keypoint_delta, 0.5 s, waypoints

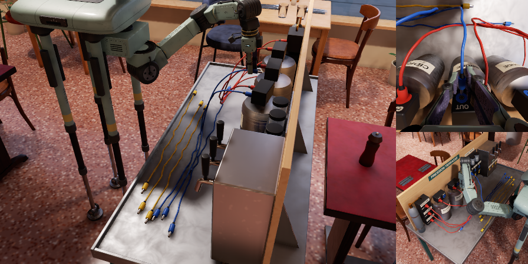R 213 658 1264, 12 99 2, 31 -6 95, 15. Base. Camera 922, 0 62 79, 100 0 0

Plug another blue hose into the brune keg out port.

R513500497505499513496501485 B500500500
